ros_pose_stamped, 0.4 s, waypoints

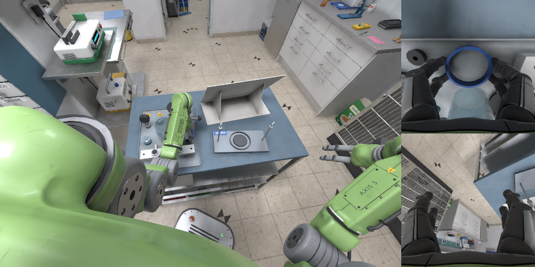R 493 -350 281, 41 -15 -90, 3 99 -15, 126, tips 18 -74 147, 18 74 147, -18 74 147, -18 -74 147. L 504 304 22, 0 0 -100, -86 -51 0, 79, tips 19 49 147, 18 -46 146, -18 -46 146, -18 49 147. Base. Head 24 57. Camera 97 29 769, 49 22 -84, 41 -91 0
right_pose: {position: {x: 0.4931, y: -0.3504, z: 0.2809}, orientation: {x: 0.000, y: 0.975, z: -0.078, w: 0.210}}
right_gripper: {position: 0.1261}
right_thumb: {thumb_x: 0.0184, thumb_y: -0.0739, thumb_z: 0.1467}
right_index: {index_x: 0.0184, index_y: 0.0737, index_z: 0.1467}
right_middle: {middle_x: -0.0184, middle_y: 0.0737, middle_z: 0.1467}
right_ring: {ring_x: -0.0184, ring_y: -0.0737, ring_z: 0.1467}
left_pose: {position: {x: 0.5042, y: 0.3043, z: 0.0219}, orientation: {x: 0.869, y: -0.495, z: 0.000, w: 0.001}}
left_gripper: {position: 0.0794}
left_thumb: {thumb_x: 0.0186, thumb_y: 0.0491, thumb_z: 0.1466}
left_index: {index_x: 0.0184, index_y: -0.0463, index_z: 0.1463}
left_middle: {middle_x: -0.0184, middle_y: -0.0459, middle_z: 0.1463}
left_ring: {ring_x: -0.0184, ring_y: 0.0495, ring_z: 0.1465}
base: {forward: 0.0000, left: 0.0000, turn_left: 0.000}
head: {pan: 0.426, tilt: 0.998}

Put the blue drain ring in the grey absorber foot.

right_pose: {position: {x: 0.4936, y: -0.3507, z: 0.2806}, orientation: {x: 0.000, y: 0.975, z: -0.078, w: 0.210}}
right_thumb: {thumb_x: 0.0184, thumb_y: -0.0738, thumb_z: 0.1467}
right_ring: {ring_x: -0.0184, ring_y: -0.0736, ring_z: 0.1467}
left_pose: {position: {x: 0.5044, y: 0.3040, z: 0.0421}, orientation: {x: 0.869, y: -0.495, z: 0.000, w: 0.001}}
left_gripper: {position: 0.0644}
left_thumb: {thumb_x: 0.0185, thumb_y: 0.0371, thumb_z: 0.1459}
left_index: {index_x: 0.0184, index_y: -0.0255, index_z: 0.1442}
left_middle: {middle_x: -0.0184, middle_y: -0.0252, middle_z: 0.1443}
left_ring: {ring_x: -0.0184, ring_y: 0.0262, ring_z: 0.1446}
base: {forward: 0.0002, left: 0.0000, turn_left: 0.000}
